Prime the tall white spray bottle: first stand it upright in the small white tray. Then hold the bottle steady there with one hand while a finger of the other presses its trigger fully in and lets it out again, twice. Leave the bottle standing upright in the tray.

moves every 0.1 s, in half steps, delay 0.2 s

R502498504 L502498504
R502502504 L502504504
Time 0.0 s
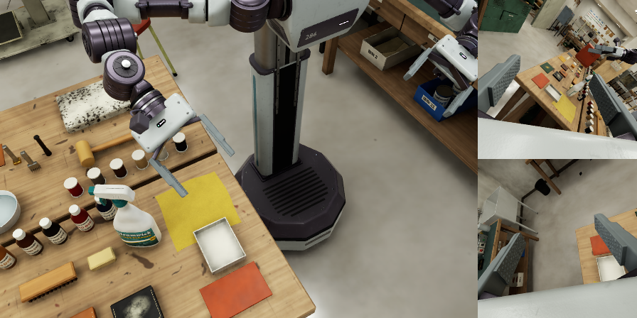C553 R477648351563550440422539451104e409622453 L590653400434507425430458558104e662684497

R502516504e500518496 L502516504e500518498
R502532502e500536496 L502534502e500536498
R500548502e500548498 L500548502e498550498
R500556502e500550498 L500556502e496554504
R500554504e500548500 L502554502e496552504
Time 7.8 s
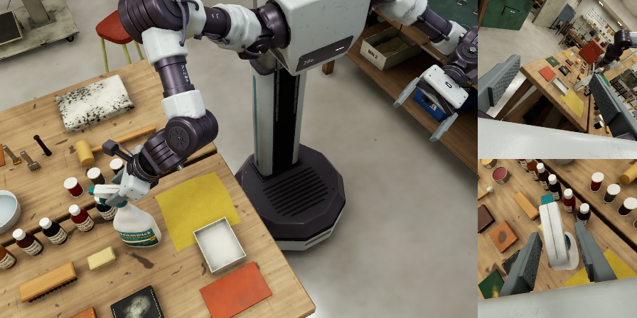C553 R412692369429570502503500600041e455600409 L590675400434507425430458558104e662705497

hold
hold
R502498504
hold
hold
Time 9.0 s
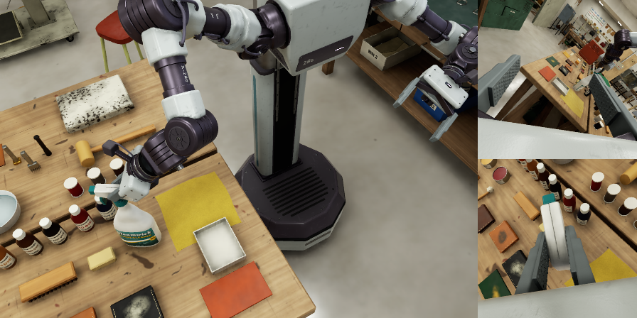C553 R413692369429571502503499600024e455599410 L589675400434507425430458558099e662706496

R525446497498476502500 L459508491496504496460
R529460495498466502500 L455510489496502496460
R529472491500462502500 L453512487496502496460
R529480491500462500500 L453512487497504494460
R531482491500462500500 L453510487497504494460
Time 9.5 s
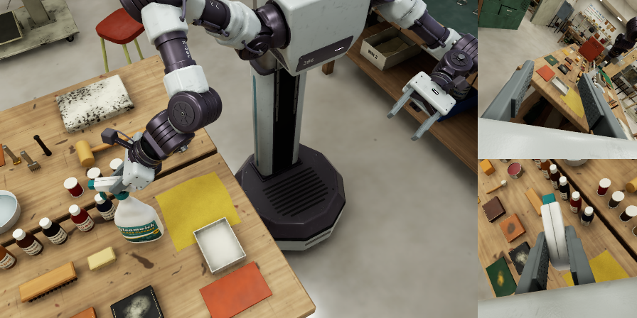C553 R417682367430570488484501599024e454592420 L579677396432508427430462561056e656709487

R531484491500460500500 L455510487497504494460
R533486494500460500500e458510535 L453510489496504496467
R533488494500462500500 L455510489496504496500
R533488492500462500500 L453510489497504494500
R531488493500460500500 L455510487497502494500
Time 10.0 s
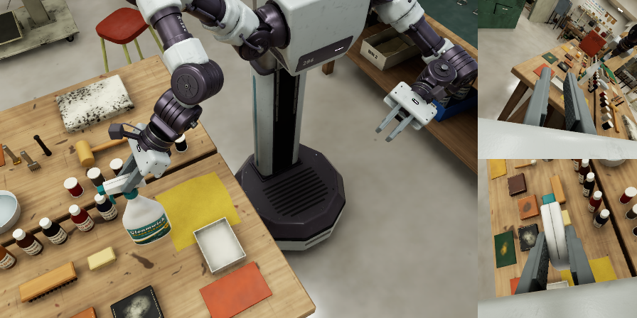C553 R423680364436570468455500589024e448591428 L568680392430509429431466564015e651711479

R533490494500460500500 L455510487497504494500
R535490496498460500500 L455510487497504494500
R533490496498462500500 L455510487495504493500
R533490496500462500500 L453510489494504495500
R533492496500462500500 L453510487494504495500
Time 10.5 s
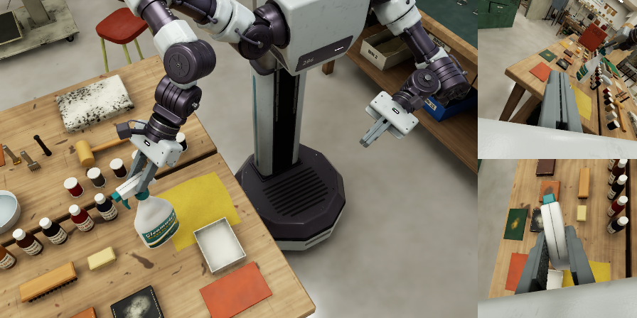C553 R432679361453570447425500566024e435596441 L555683388428511431431473567000e641714469

R533492496498460500500 L455510487497504494500
R532492498498460500500 L455510487497504494500
R534492500498460500500 L455510489495506493500
R536492500498460500500 L455510489495506493500
R536492498498460500500 L455510487495504493500
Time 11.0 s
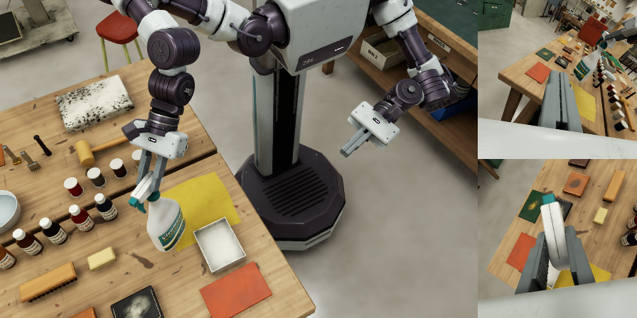C553 R440678360473571435407499538024e424606452 L543686383426512434433479571000e632716463

R534492498500462500500 L455508487494504495500
R534494500498462500500 L453510487496504496500
R534494502498462500500 L455510485497504494500
R534492502498460500500 L455510487495504493500
R536492502498460500500 L455508487494504495500
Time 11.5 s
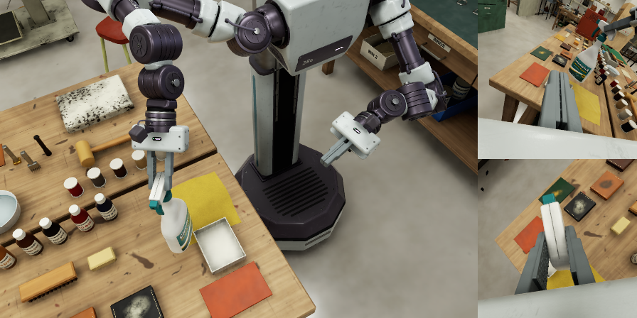C553 R448678358497571429400500505024e417616460 L531689379424514437435485574000e623717457

R536494502498460500500 L455510487494504495500
R536496504498462500500 L457508485494504495500
R536496504500462500500 L455510485497504494500
R536494504498462500500 L455508485496504496500e458496479
R536496506498460500500 L455508485494504495500e458496481
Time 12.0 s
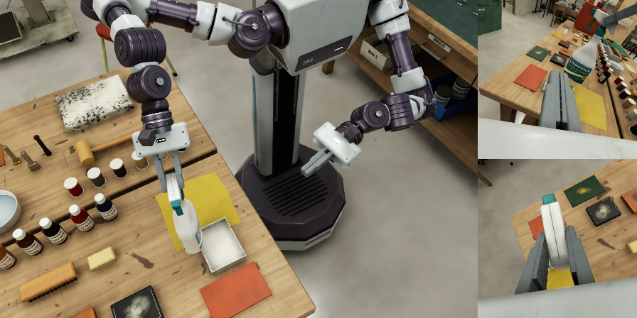C553 R456678358521571432404500471024e413623462 L519692375422515439437491578000e614716452

R536496506498462500500 L455510485494504495500e460496483
R538498506500462500500 L455508485496504496500e462490480
R540500507500462502500 L458508483496504496500e462490480
R540502507498462500500 L460508483496504496500
R536502506498464500500 L464506484496502496500
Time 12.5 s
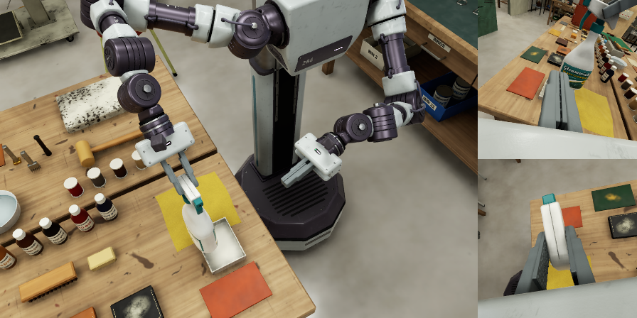C553 R465679358542571444420500440024e413627457 L508695370421516441440496580000e604715447

R532502506498470500500 L467504486496502498500
R526506505498482500500 L477504491
R522510504 L489500495
R513506506 L496498500
hold
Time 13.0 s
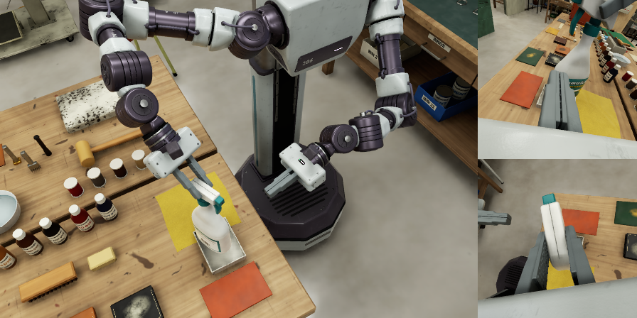C553 R473682358555570455436500423024e412629451 L499697365420517443442500581000e599713445

hold
R500492504500500500500
hold
hold
hold
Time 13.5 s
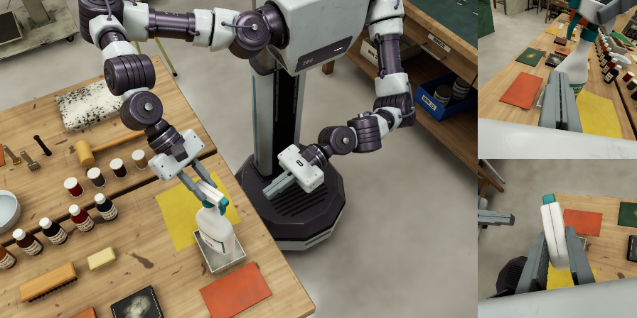C553 R474683358555571455437500423024e412629451 L499697365420517443442500581000e598713444

L501496506
L501494508
R501492506
L504496504
hold
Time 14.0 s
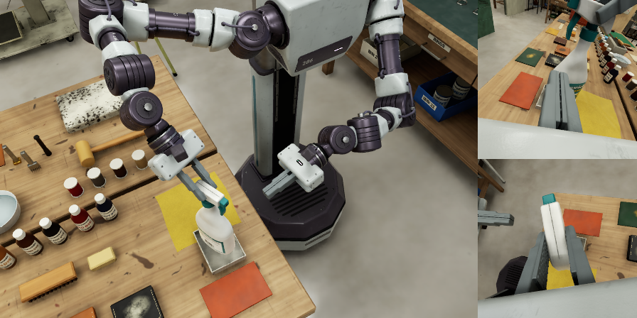C553 R474683358555571455436500423024e412629451 L499697365420517443442500581000e599713445

L502496504
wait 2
Le522474484
Le543454473
R502494504 Le550442469
Le544440471
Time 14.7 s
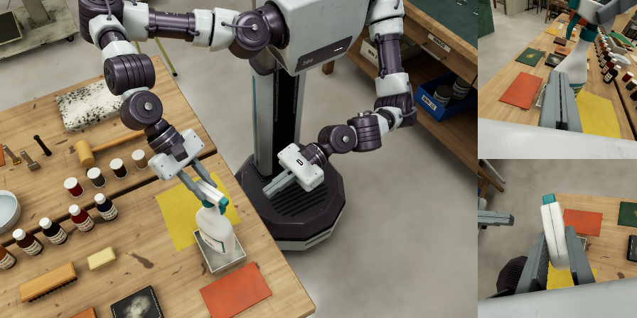C553 R474683359555571455436500423024e412629451 L499697365420517443442500581000e603709442

Le538436470
Le531436471
R499498506 L500498504e517452478
R500506504 L498498502
R502516504 L492502497
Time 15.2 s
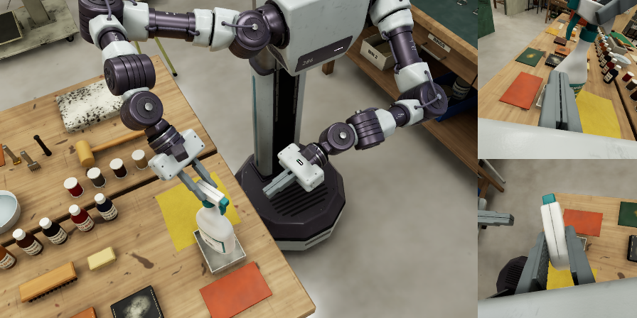C553 R474683358555571455436500423024e412629451 L499697365420517443442500581000e612697437

R502520504500498500500 L487504494
R501520506500490500500 L481504492500500498500
R501512508500480500500 L481504492e477486489
R503504508500472500500 L481504492e477486489
R505500509500468500500 L481504492
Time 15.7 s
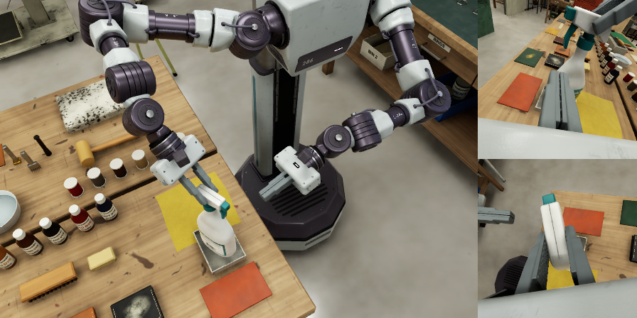C553 R474688358556571456438500421024e412631450 L496698364420517443442500581000e610694435

R505500509498468500500 L481504492
R503502508498470500500 L481502492
R503502508498470500500 L481504492
R503500508500468500500 L481502494
R503500508500470500500 L481502494
